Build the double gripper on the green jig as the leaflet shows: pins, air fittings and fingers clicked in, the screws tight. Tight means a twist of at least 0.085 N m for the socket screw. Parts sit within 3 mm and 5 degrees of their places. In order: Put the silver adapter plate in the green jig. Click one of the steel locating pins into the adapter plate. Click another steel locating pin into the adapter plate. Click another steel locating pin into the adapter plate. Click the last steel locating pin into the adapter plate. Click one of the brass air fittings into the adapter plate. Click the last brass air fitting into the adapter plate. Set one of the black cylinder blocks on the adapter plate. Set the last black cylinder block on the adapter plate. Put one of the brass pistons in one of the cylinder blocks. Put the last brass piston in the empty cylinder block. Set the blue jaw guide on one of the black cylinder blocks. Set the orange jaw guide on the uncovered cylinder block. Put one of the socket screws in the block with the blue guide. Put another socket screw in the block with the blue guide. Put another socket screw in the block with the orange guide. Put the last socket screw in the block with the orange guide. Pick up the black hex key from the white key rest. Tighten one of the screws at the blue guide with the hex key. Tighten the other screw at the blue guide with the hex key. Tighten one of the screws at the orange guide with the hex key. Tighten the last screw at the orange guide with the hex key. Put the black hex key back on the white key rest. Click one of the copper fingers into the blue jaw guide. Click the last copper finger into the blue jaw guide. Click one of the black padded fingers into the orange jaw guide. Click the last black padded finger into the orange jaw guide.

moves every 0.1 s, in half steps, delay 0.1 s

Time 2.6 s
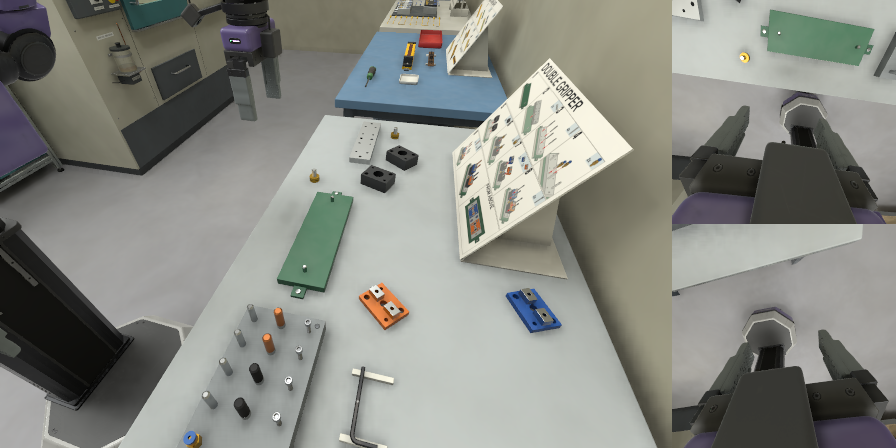C543 R404587280500600500473500404094e344474269 L466559395500600500473500404094e389474406

B500500546
R500500504 B500500556
L499500504 B500500564
R501500503 B500500571
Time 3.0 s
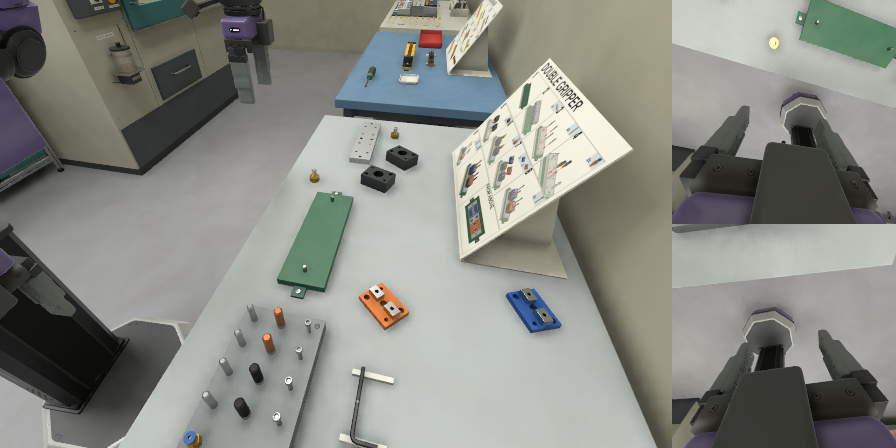C543 R414587294500600500487500401094e355474273 L459559416500600500487500401094e382474415

B500500576
B500500579
L499500502 B500500580
B500500579
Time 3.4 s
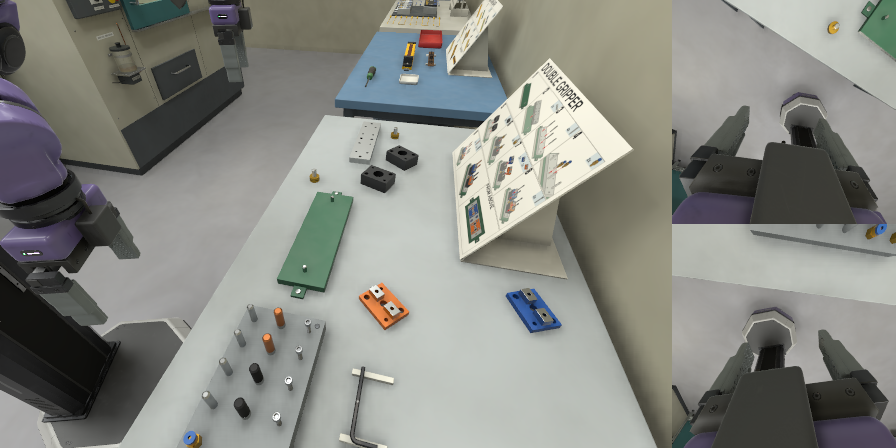C543 R426587317500600500510500400094e373474284 L442560446500600500510500400094e367474427

B500500577
B500500573
B500500567
B500500558
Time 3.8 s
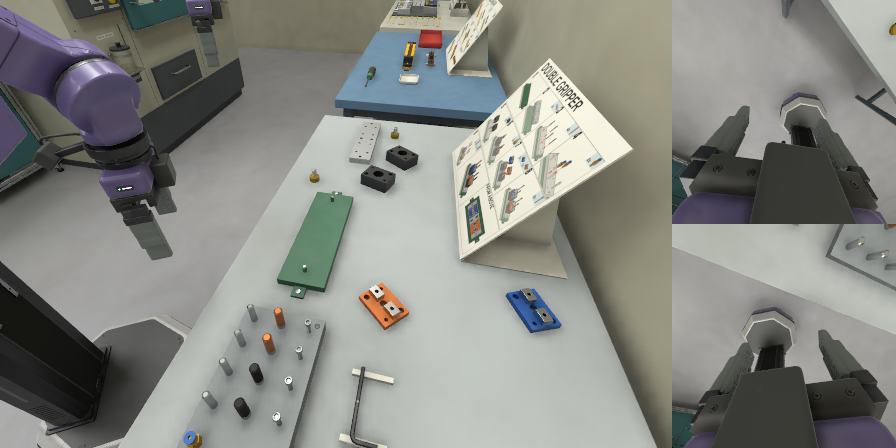C543 R433587342500600500532500405094e388474298 L419560472500600500532500405094e350474437

L501498498 B500500549
B500500539
R500500496 B500500529
L503500497 B500500516
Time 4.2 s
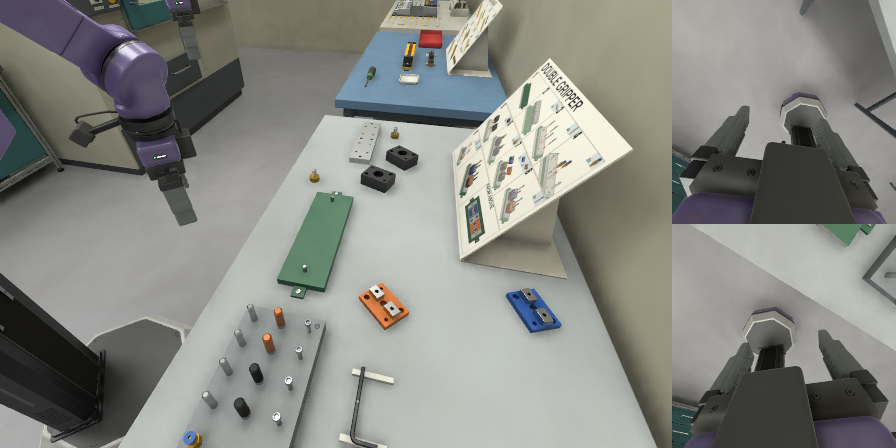C543 R434587359500600500545500411094e397474311 L401559485500600500545500411094e336474441

L503500497 B502500506
B509500500
B520500499
B533500500
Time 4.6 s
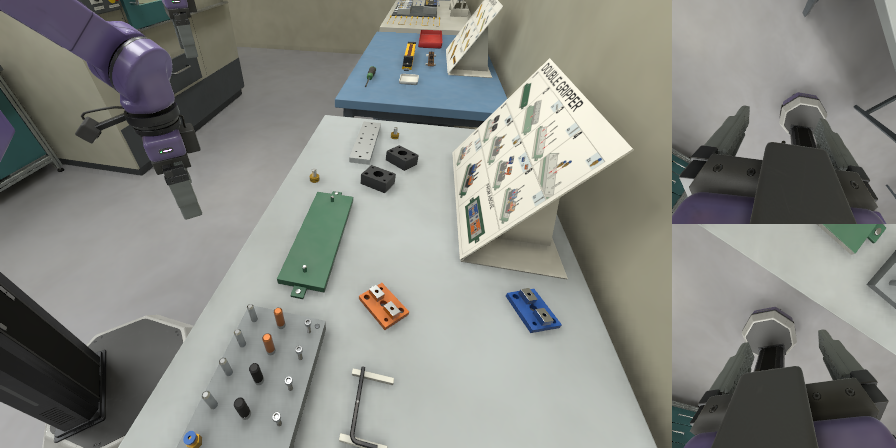C543 R435586361500600500546500411094e399474312 L402559486500600500546500411094e337474442

B544500500
B553500500
R506502502 B559500500
B564500501
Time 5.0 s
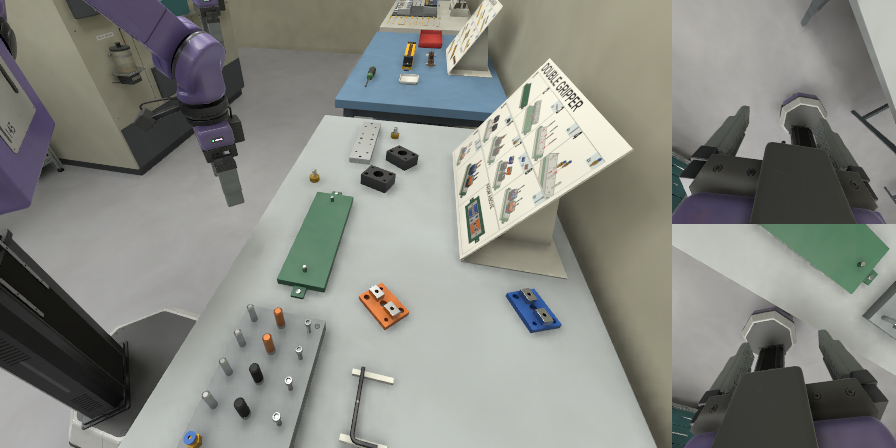C543 R456587372500600500546500411094e420474323 L423559498500600500546500411094e358474453

B566500501
R500500500 B566500501
B562500501
B557500501
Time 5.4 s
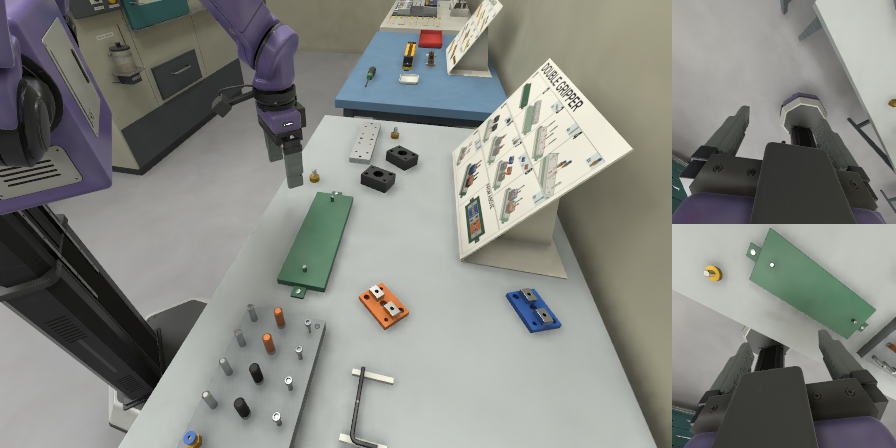C543 R481587385500600500546500411094e445474336 L447560511500600500546500411094e382474466

B549500500
L495496496 B539500500
B528500500
B516500500
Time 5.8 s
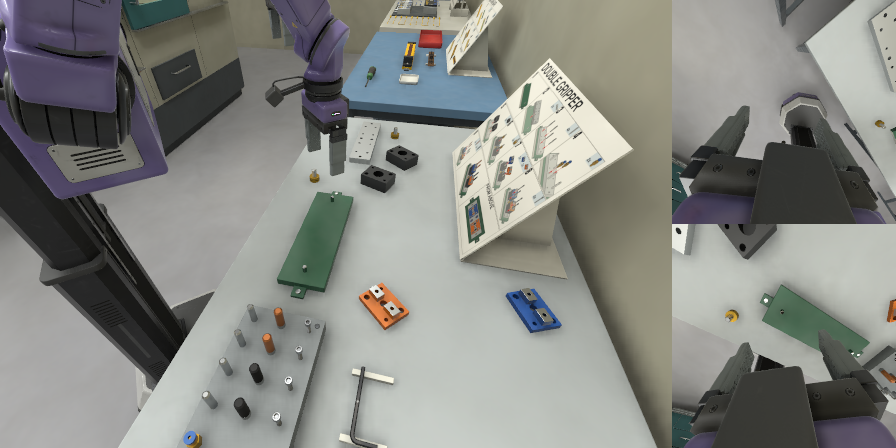C543 R495587393500600500546500411094e458474343 L462560518499600500546500411094e395474473

B506500498
B500500491
B499500479
B499500466
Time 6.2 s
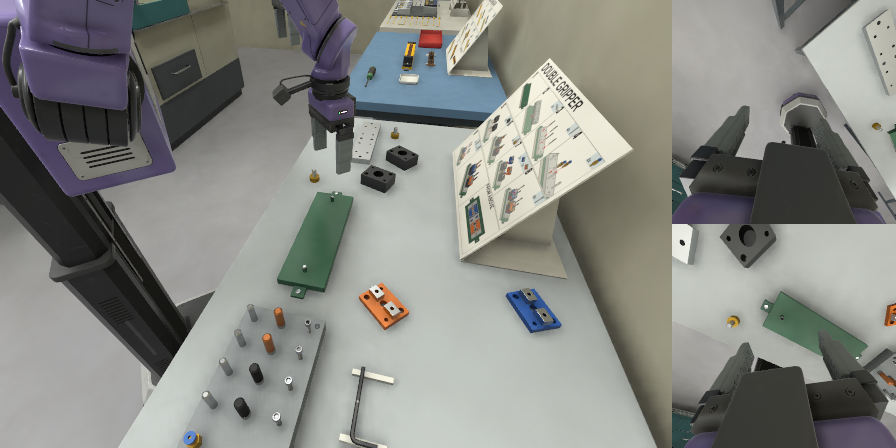C543 R497586392500600500545500411094e461474344 L465559518500600500545500411094e400474474

R503502497 L505500498 B500500455
B500500445
R501500496 L503500497 B500500436
B500500430
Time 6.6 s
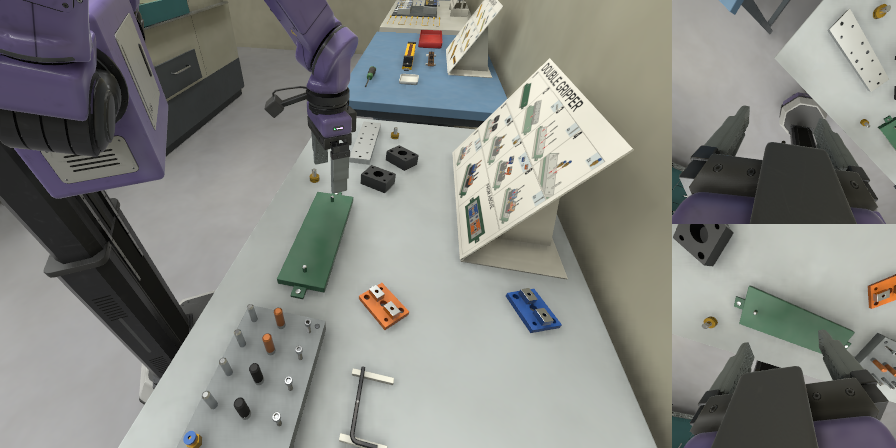C543 R496587376500600500532500405094e454473335 L483560505500600500532500405094e410474471

R497498497 B500500425
L501498498 B500500422
L501500498 B500500420
L501500498 B500500421
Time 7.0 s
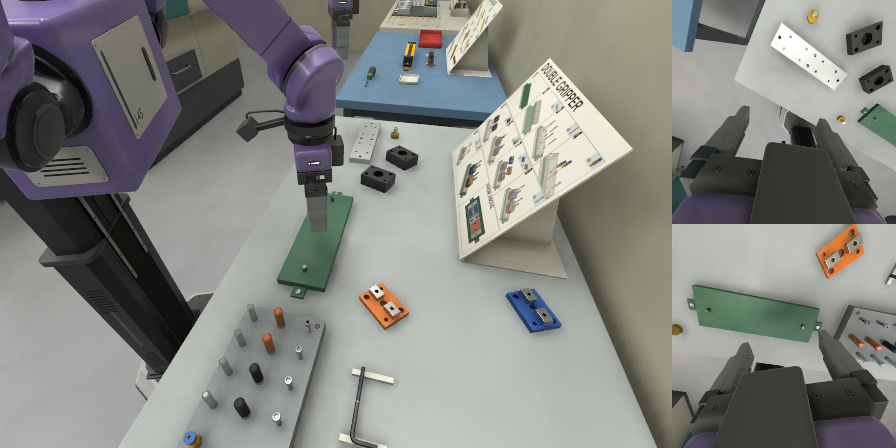C543 R490587350500600500510500401094e440473320 L506559479500600500510500401094e427475463

B500500423
B500500427
B500500433
L499500502 B500500441
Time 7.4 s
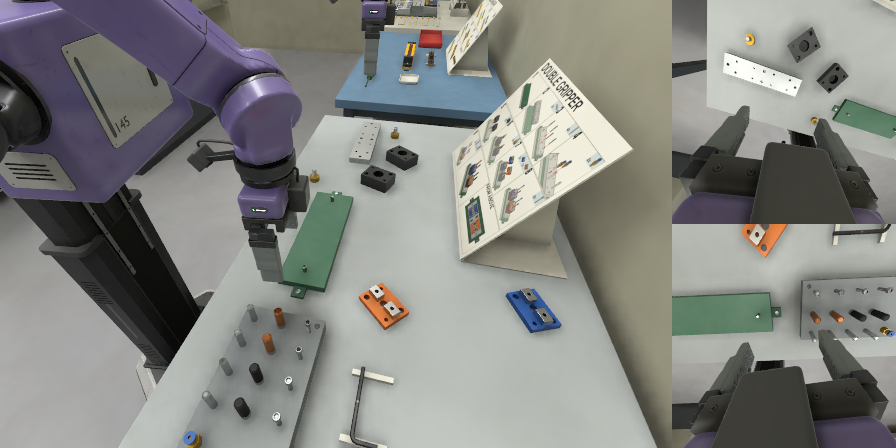C543 R478587327500600500488500401094e423473308 L522559449500600500488500401094e442475451

B500500450
B500500460
R501500503 L499500504 B500500471
B500500484
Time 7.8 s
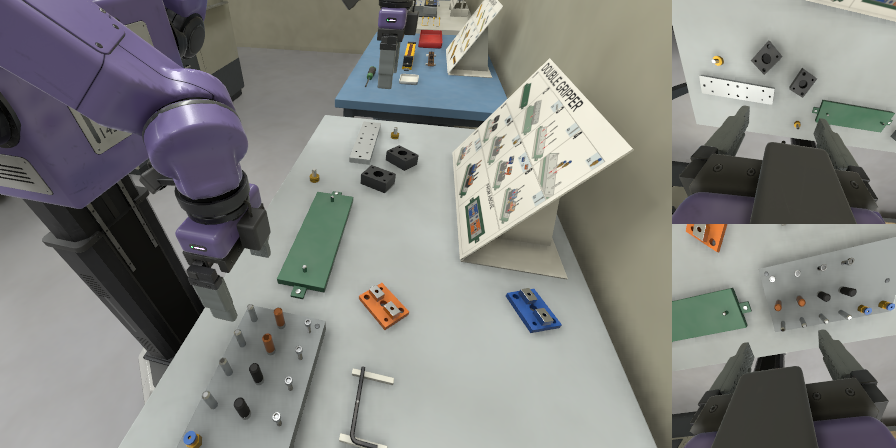C543 R468587314500600500474500403094e409473303 L529559429500600500474500403094e451475441

R503500503 L500500506
hold
hold
hold
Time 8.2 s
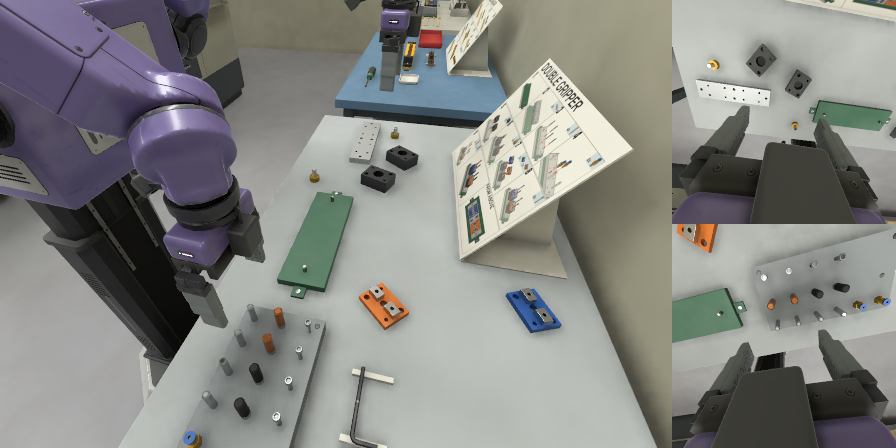C543 R467587313500600500472500404094e407474302 L529559427500600500472500404094e452474439

hold
L497510507500510500484
L496524522500522500500
L494546541500540500500
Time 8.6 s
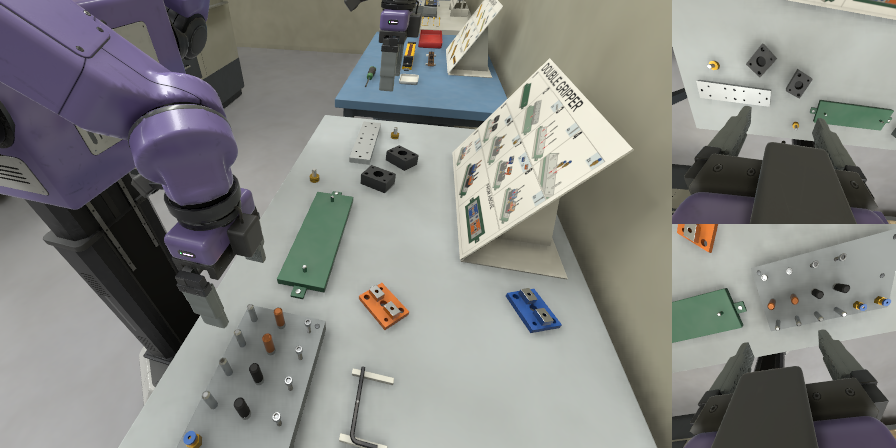C543 R467587313500600500472500404094e407474302 L529560428500600500470500405078e452474440

L493564555500556500500
L491576565500566500500
L490582569500572500500
L489582571500574500500
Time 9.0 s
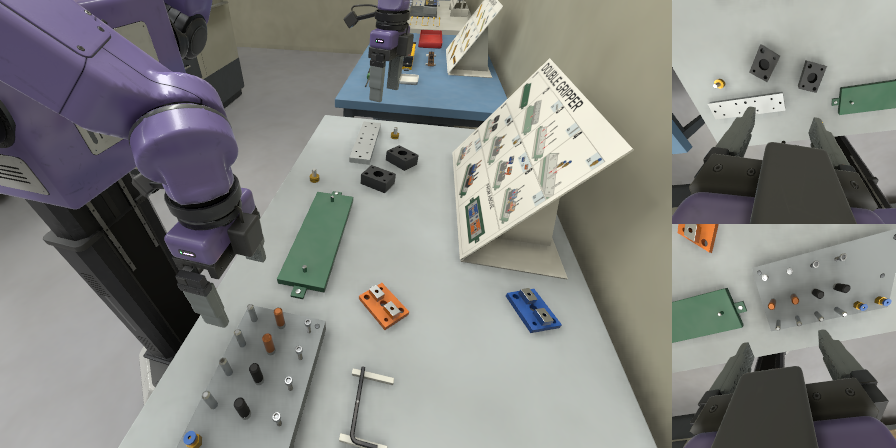C543 R467587313500600500472500404094e407474302 L528573439500600500437500423078e456477450

L489584571500576500500
L486584572501574498500
L488584573501574498500
L488584573501574498500
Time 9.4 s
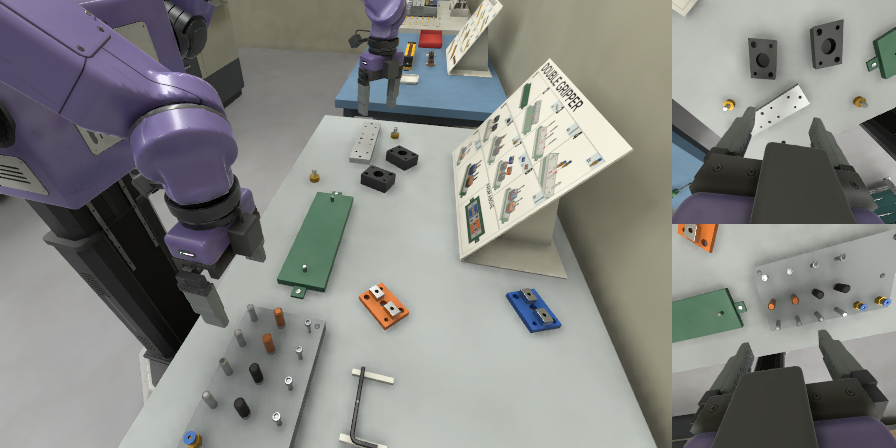C543 R467587313500600500472500404094e407474302 L526585449500600500412500453078e459481460

L489584571500574500500
L488582568500572500500
L489576565500568500500
L490566556501560498500
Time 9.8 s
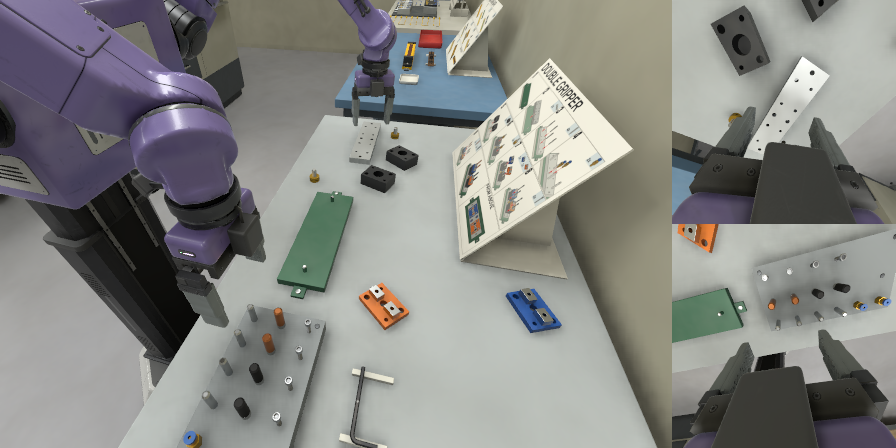C543 R467587313500600500472500404094e407474302 L524600461499600500400499494078e462489472

L492554546501548498500
L496540533501532498500
L497528518501520498500
L499516508
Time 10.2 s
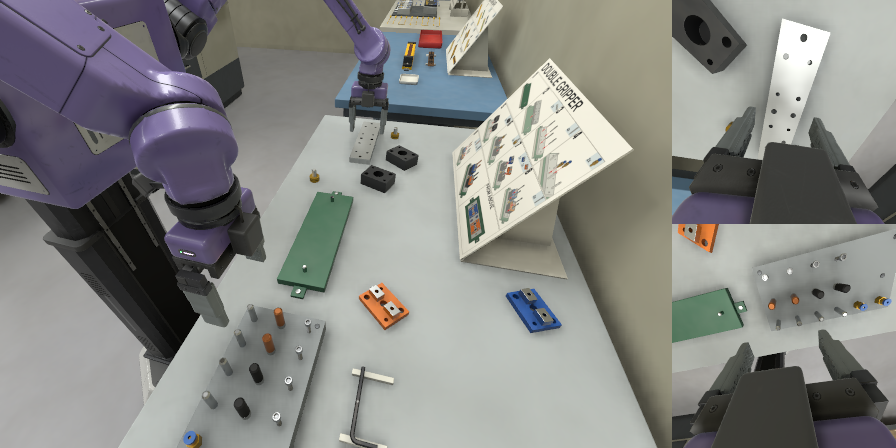C543 R467587313500600500472500404094e407474302 L523609469500600500402500521078e463496481

hold
hold
hold
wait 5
L500518500
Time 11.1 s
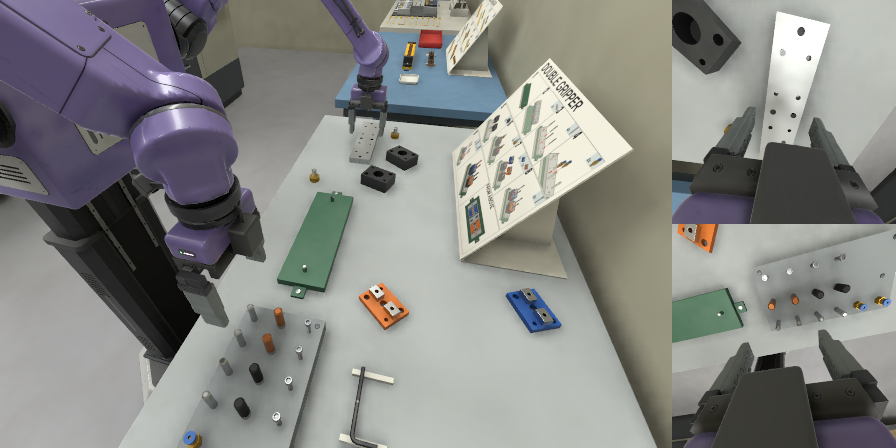C543 R467587313500600500472500404094e407474302 L523610470500600500403500524078e464497482

L500536500501500503500
L500546500
L501542498
L502526501
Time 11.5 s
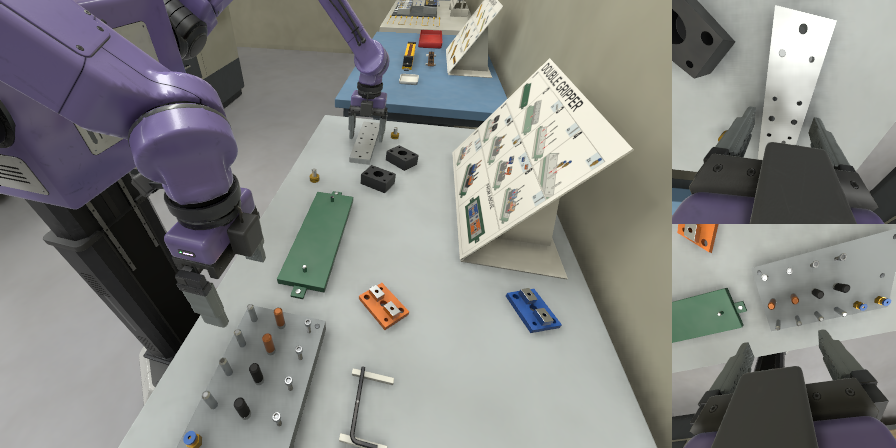C543 R467587313500600500472500404094e407474302 L523617469499600500403499524078e467501481

L500512500
hold
L498500499498500499460
L498500499498500499460
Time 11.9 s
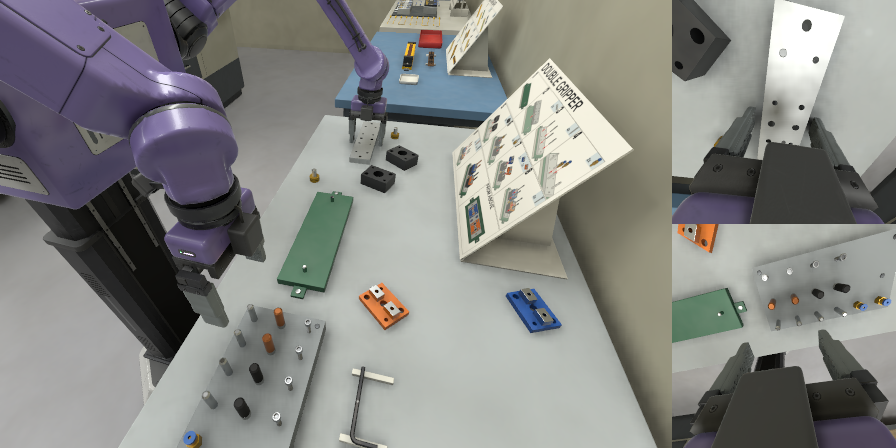C543 R467587313500600500472500404094e407474302 L523618470499600500403499524078e468501481

L500500500500500500460
L500500500500500500490
L500500500501500498490
L500500500500500500490
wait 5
L500478500
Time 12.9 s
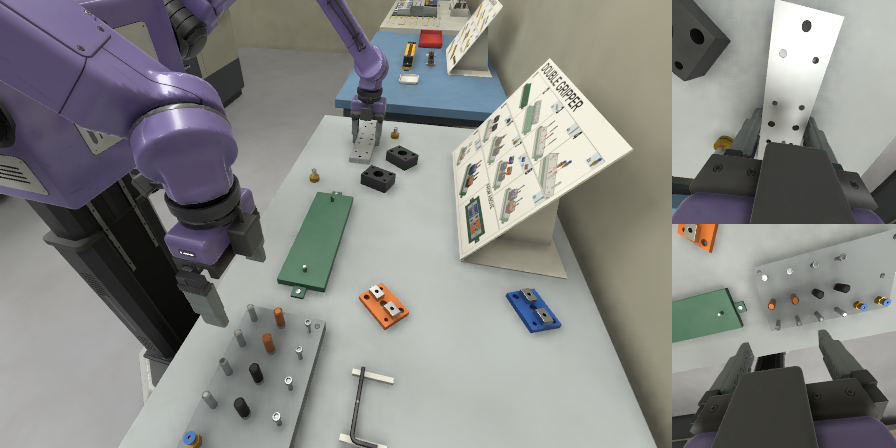C543 R467587313500600500472500404094e407474302 L523618470499600500403499524058e468502481

L501456498
L501432492
L497418480
L492426449
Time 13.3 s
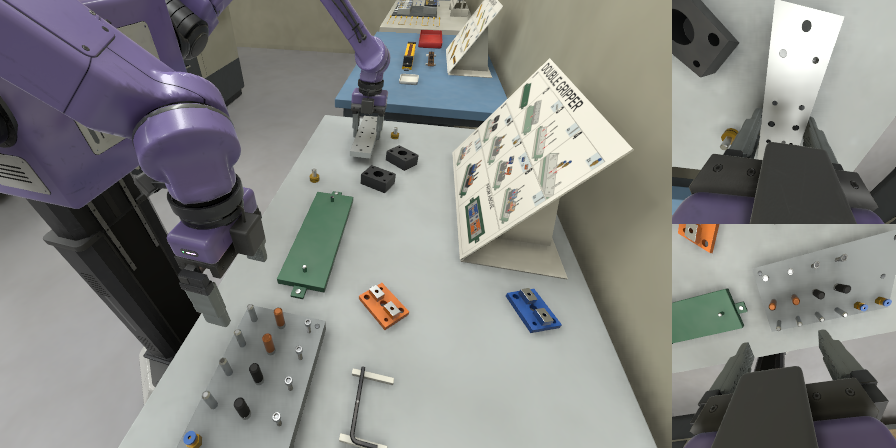C543 R467587313500600500472500404094e407474302 L524612469499600500403499524058e465498481

L490442418
L489462388
L489476373e514474437
L486484363e517480429
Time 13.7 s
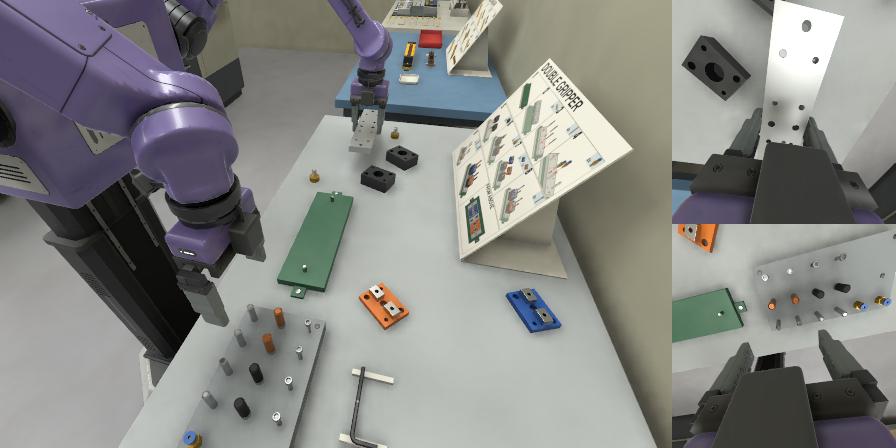C543 R467587313500600500472500404094e407473303 L522602452499600500403499524058e464490472

L482486361e517484425
L480486361e517486421
L483484360
L483486360
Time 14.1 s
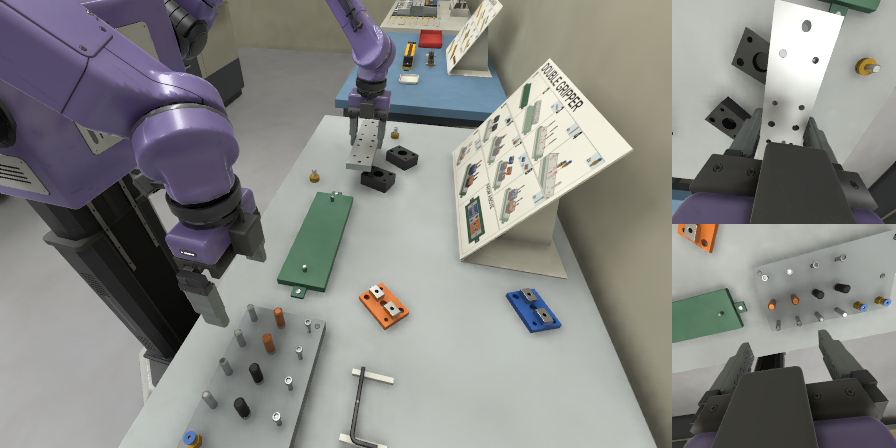C543 R467587313500600500472500404094e407474303 L519601432499600500403499524058e466488462

L483486360
L483486360
L484484362
L483486364
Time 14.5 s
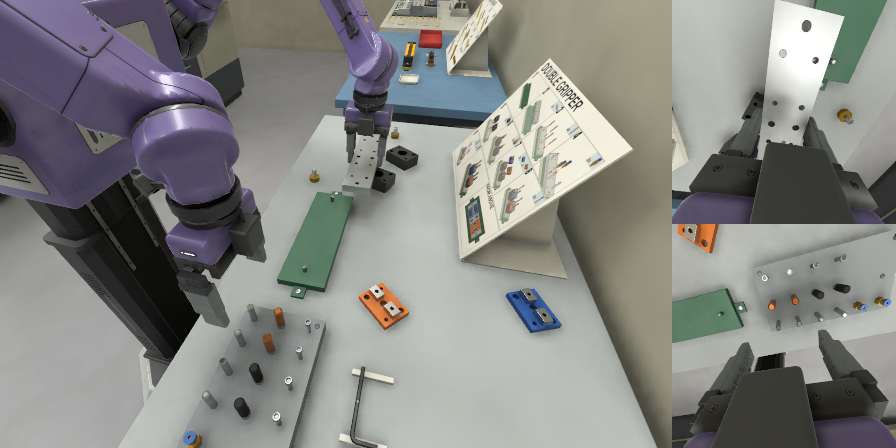C543 R467587313500600500472500404094e407473303 L516599405499600500403499524058e468487444

L484486369
L485494386
L489502409
L493514443
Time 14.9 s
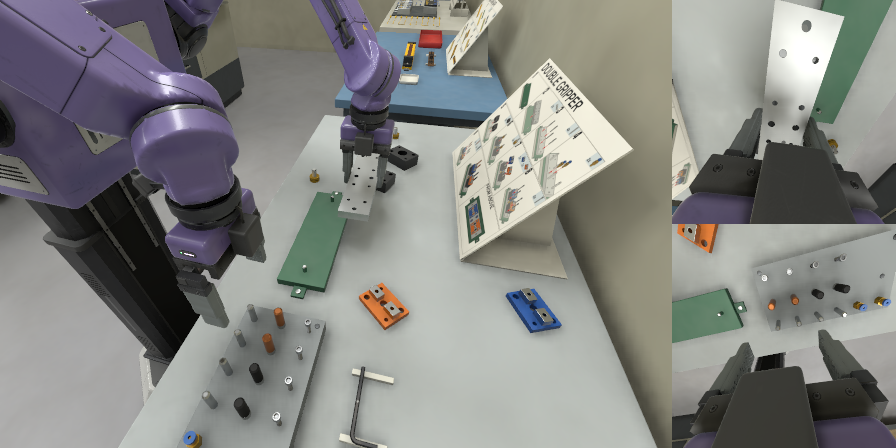C543 R467587313500600500472500404094e407473303 L514598385499600500403499524058e469490431

L497522471
L499518491
hold
L500498500500500500500
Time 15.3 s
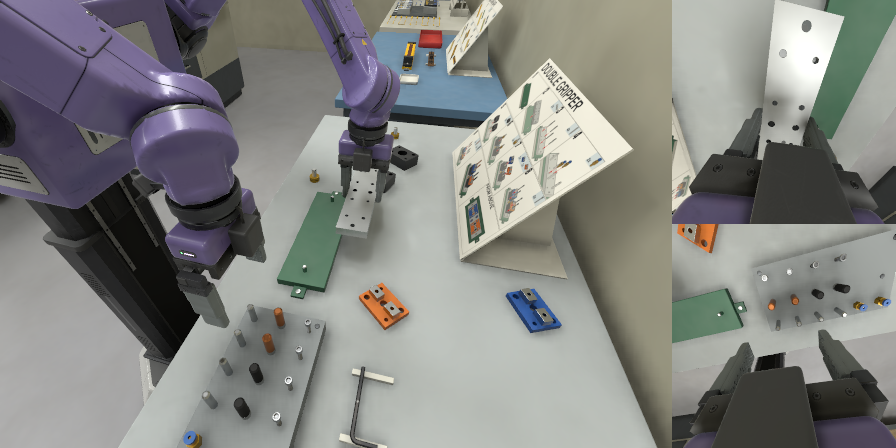C543 R467587313500600500472500404094e407473302 L513602381499600500403499524058e470492427

hold
hold
hold
hold
hold
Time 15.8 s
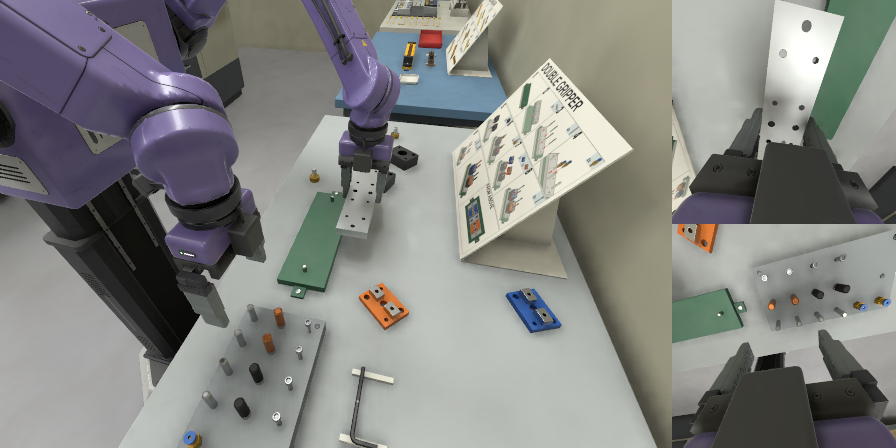C543 R467587313500600500472500404094e407473302 L514602381499600500403499524058e470492427

hold
L482496491
L460496477
L429496461
L408496450
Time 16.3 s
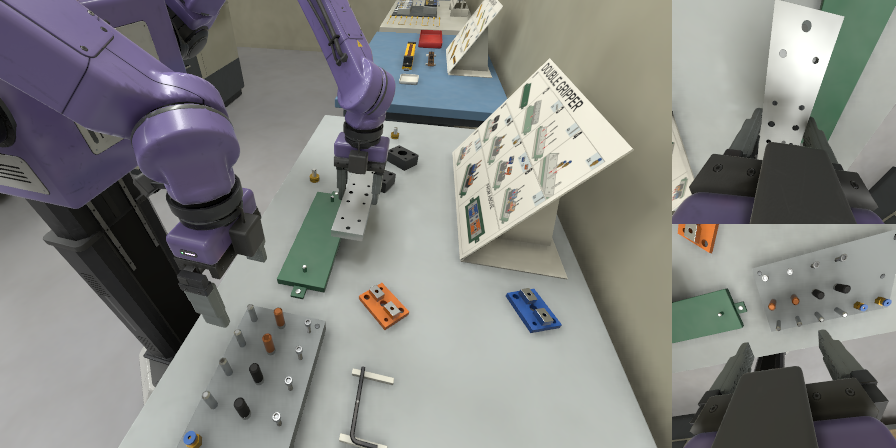C543 R467587313500600500472500404094e407473302 L508602378499600500403499524058e468491425

L405500447
L415508455
L438520467
L462532481
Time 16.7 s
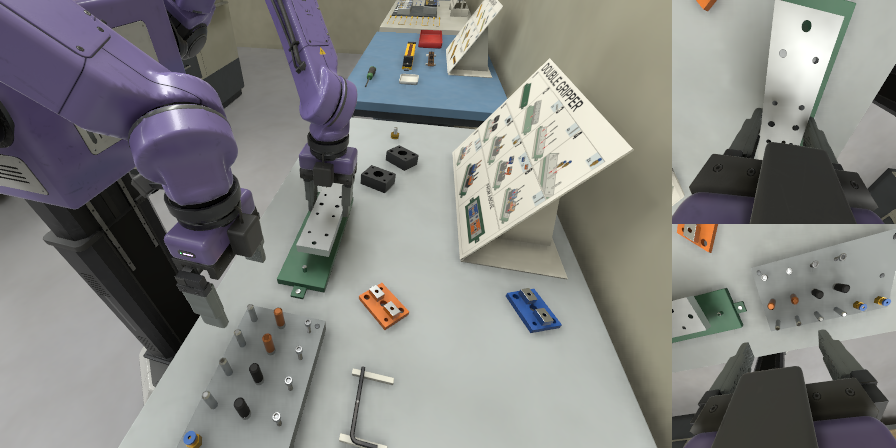C543 R467587313500600500472500404094e407473302 L495603370500600500403499524058e463488420

L482534491
L493530497
L498520499
L498514499498500499500
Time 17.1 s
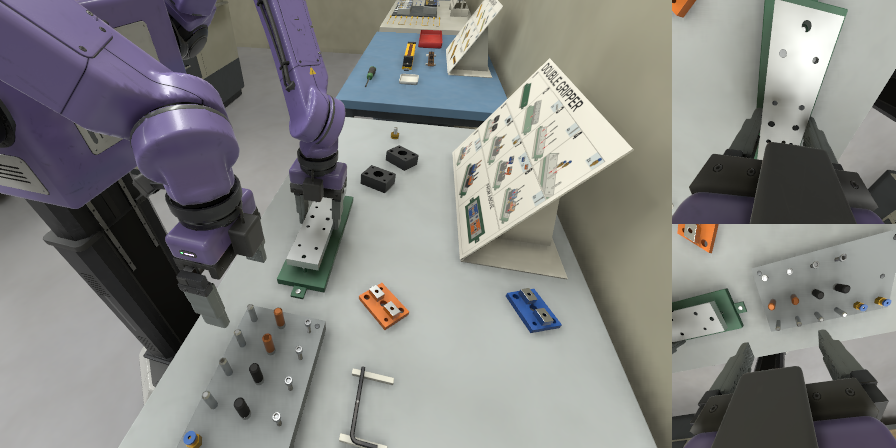C543 R467587313500600500472500404094e407473302 L492610368499600500403499524058e463491415

L498514499
L497516501
L499518502
L500518500
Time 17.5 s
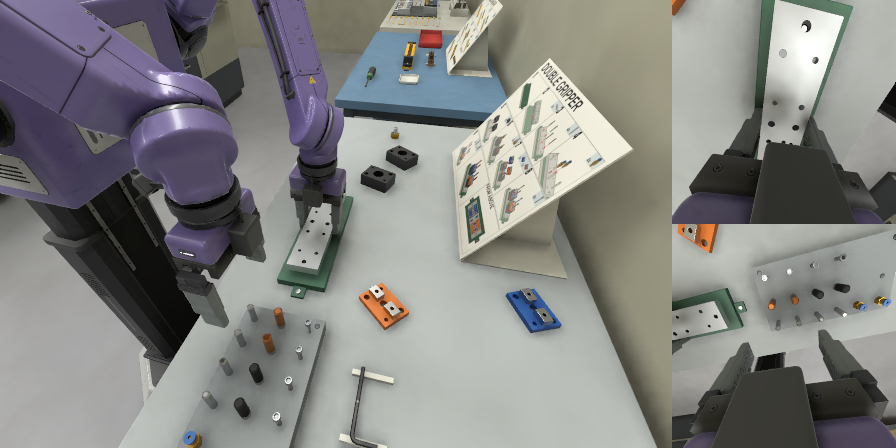C543 R467587313500600500472500404094e407473302 L491612368499600500403499524058e463492414

hold
hold
L499498502
hold
hold
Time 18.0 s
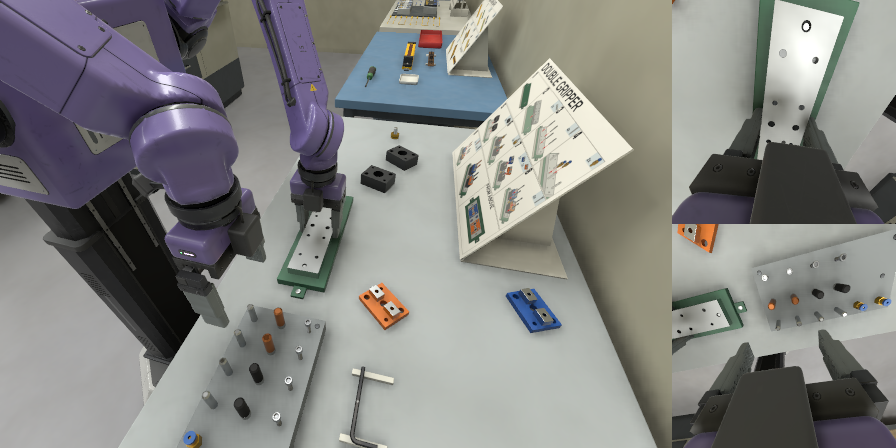C543 R467587313500600500472500404094e407473302 L491615368499600499403500524058e464494413

L500500500500500500518
hold
hold
hold
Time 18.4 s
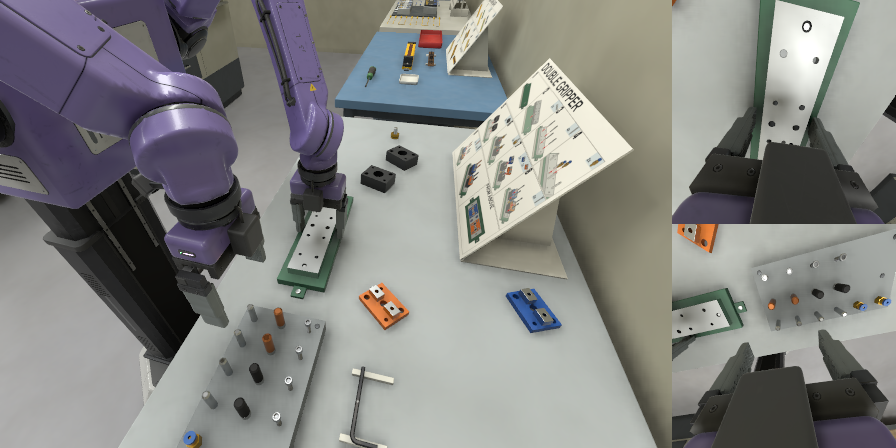C543 R467587313500600500472500404094e407473302 L491615368500600499403500524076e464494413

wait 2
R500512504500498500460 L499478502
R498526510500496500460 L500456506500496500500
R499542514500494500460 L504436521500486500500
R498548516500494500470 L509434542500474500500
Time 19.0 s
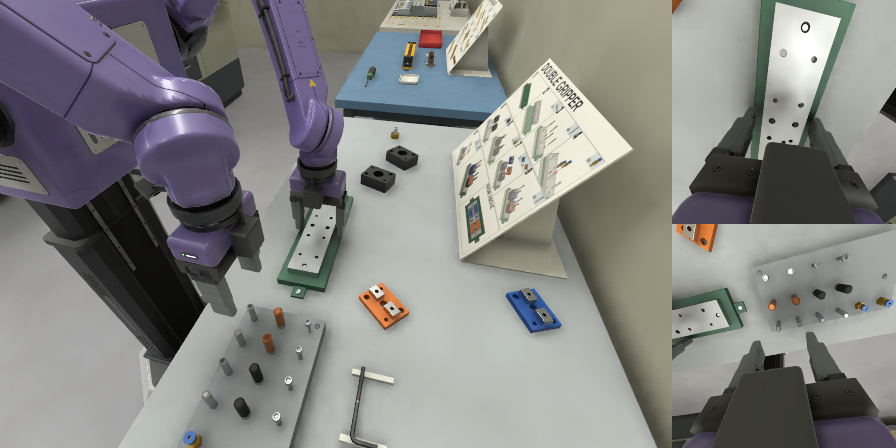C543 R467588313500600500473500404054e409474303 L491612369500600499403500523076e463492414

R499542514 L515444575502458501500
R499532508 L522458601502442501500
R499518504500498500500 L527468621501432503500
R499508502 L528470630499426502500
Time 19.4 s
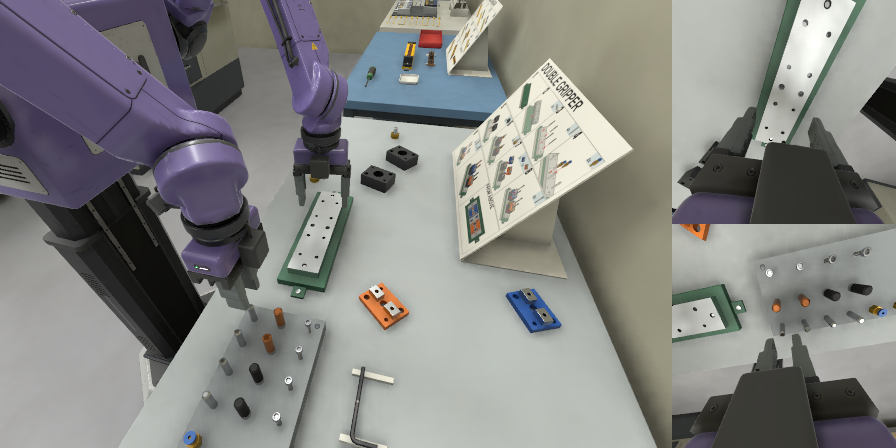C543 R467596316500600500476500403024e415476304 L494602379500600500400500502076e459483422

L527472631500424500500
L527472631502424501500
L527472631502424501500
L527472631502424501500
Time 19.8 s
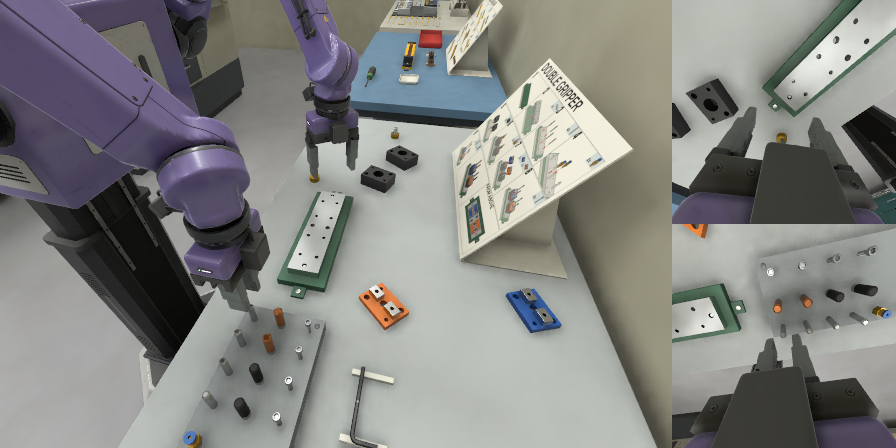C543 R467597316500600500477500403024e415477304 L499597401500600499409499459076e455477433

L527472631502422501500
L527474631502424501500
L527474625502428501500
L526476614502434501500
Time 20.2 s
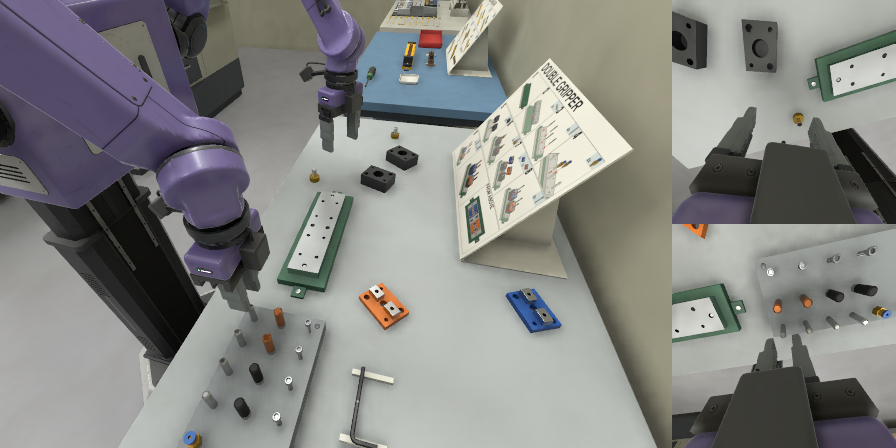C543 R467597316500600500477500403024e415477304 L503592423500600499436499423076e451474442

L520482594502444501500
L517492576503456499500
L510506549503472499500
L506518528503484499500
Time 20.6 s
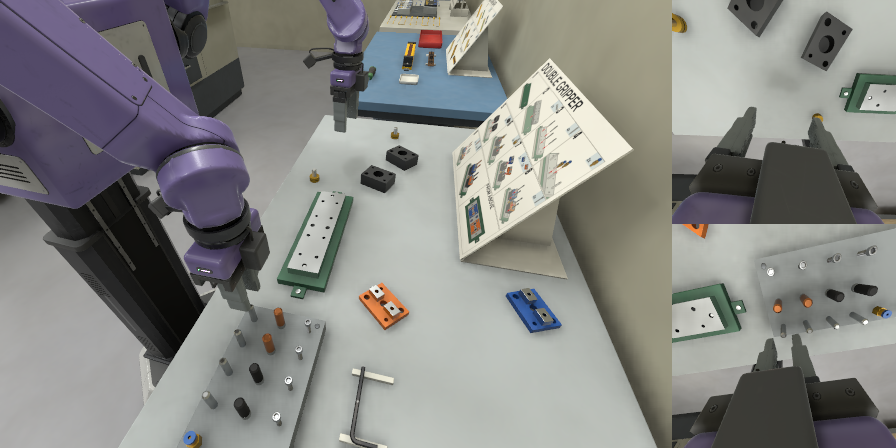C543 R467597316500600500477500403024e415477304 L507589442500600499468499405076e450473447

L502518512
hold
hold
hold
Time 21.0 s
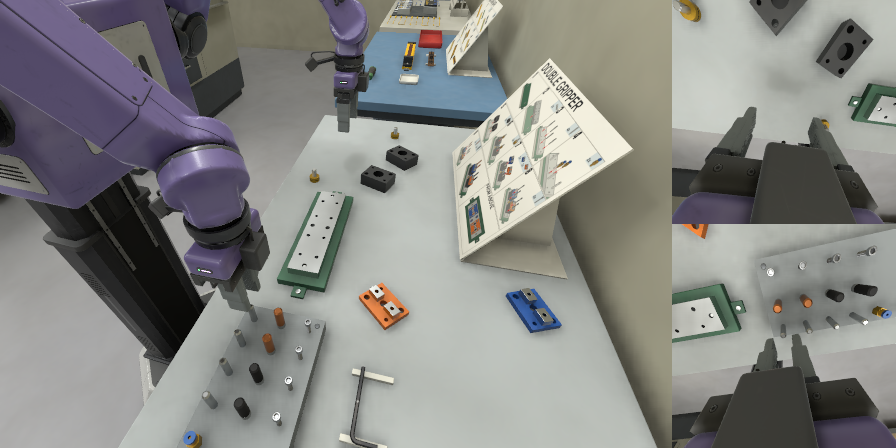C543 R467597316500600500477500403024e415477304 L508591444500600500473500404076e452474446

hold
R502516501
R502534501500502500500
R502552501
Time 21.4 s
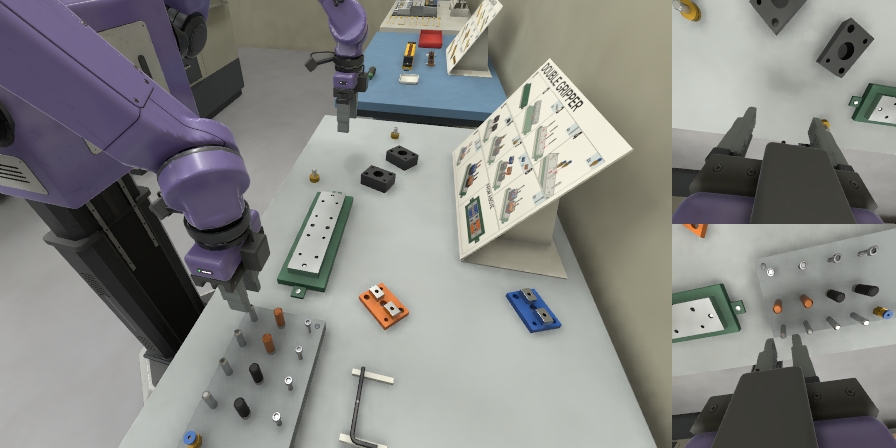C543 R467598316500600500477500403024e416477304 L507591444500600500473500404076e452474446

R502558501
R502550501
R500538500
R500522500
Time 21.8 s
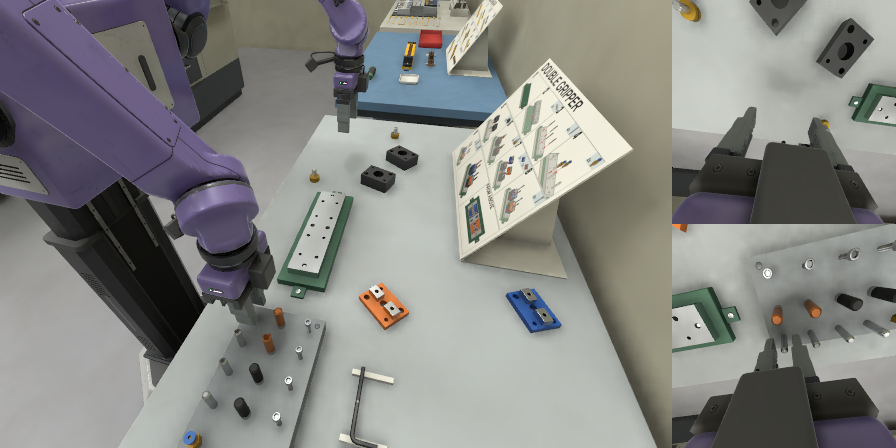C543 R467607316500600500476500403024e423481306 L508591444500600500473500404076e452474446

hold
hold
R498500499500500500476
hold
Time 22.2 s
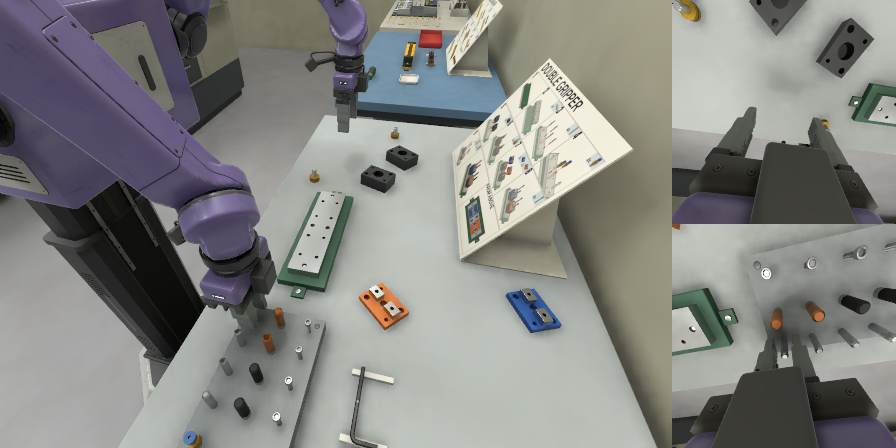C543 R467609316500600500476500403009e425482306 L508591444500600500473500404076e452474446

hold
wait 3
Re496504483
Re491512458
Re486522434
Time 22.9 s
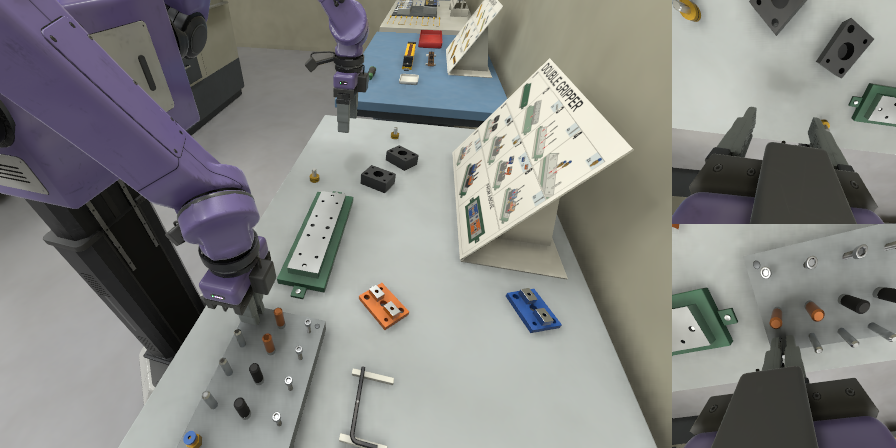C543 R467609316500600500476500403009e425482306 L508591444500600500473500404076e452474446

R500500500e483530420
Re482540411
Re479548408
Re477558407
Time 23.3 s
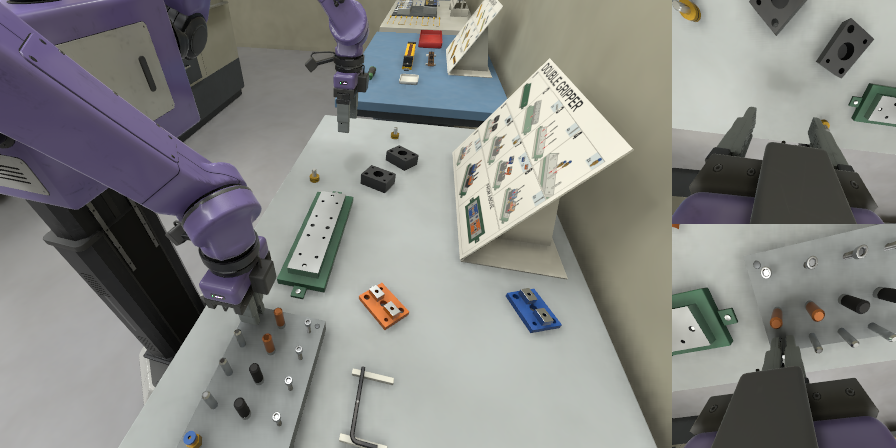C543 R467609316500600500476500403009e422489290 L508591444500600500473500404076e451474446

R500498500e474566410
R500484500e472548431
R501464503e471518460
R506448517e479488494
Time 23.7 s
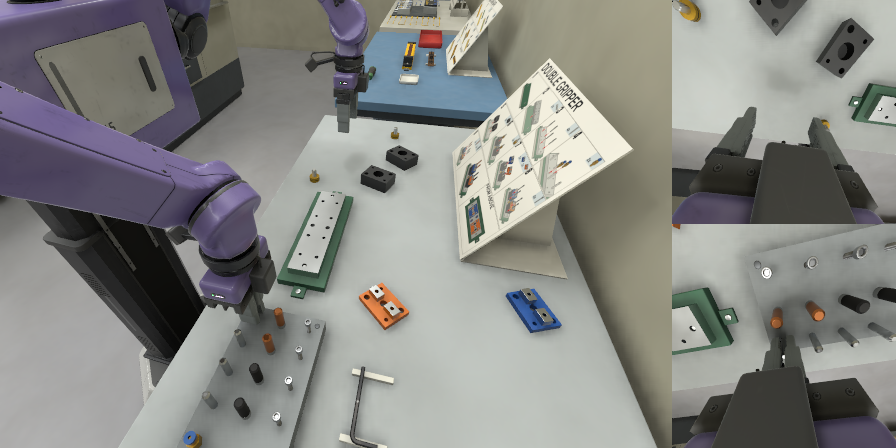C543 R467608316500600500476500403009e417497277 L508591444500600500473500404076e451474446

R513442538e495476517
R524454570e525476540
R536470598e553480562 L501500503
R540486620500500500500e571488580
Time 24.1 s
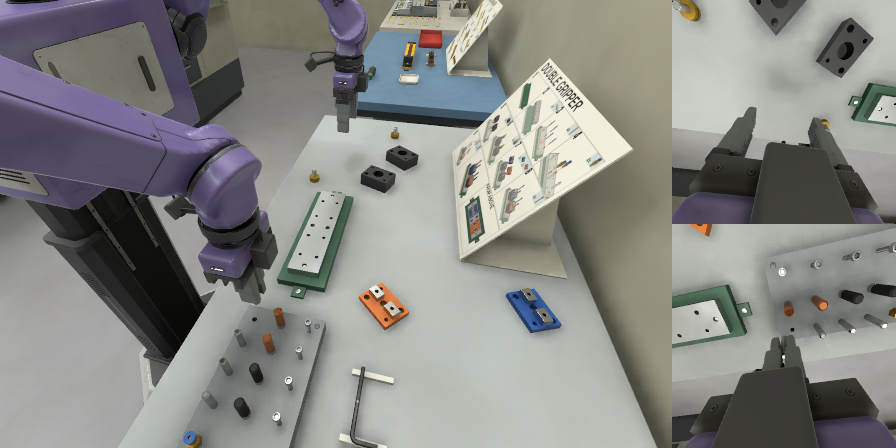C543 R469600321500600500476500403009e417494280 L507591444500600500473500404076e451474446

R544492627e575496588
R544494632e569502590
R544496632e565510591
R544496632e560514593
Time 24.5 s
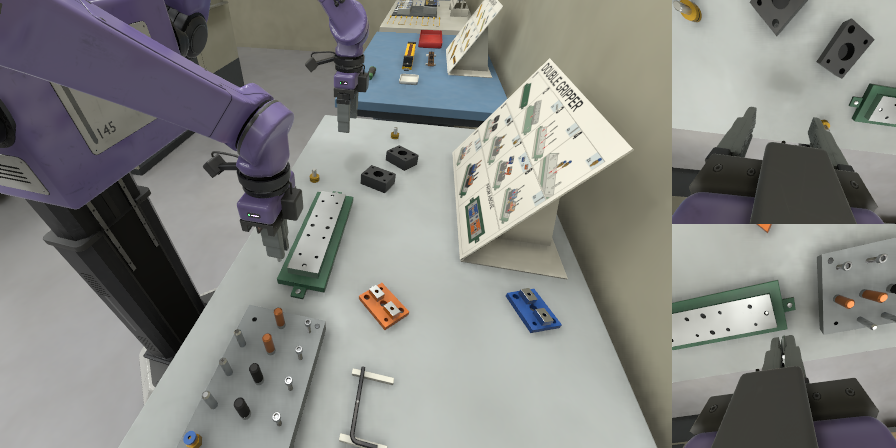C543 R476598342499600499476499403009e429493295 L508591444500600500473500404076e451474446

R544494632e555518595
R544494632e549524597
R544494632e543530597
R543496625e537534595
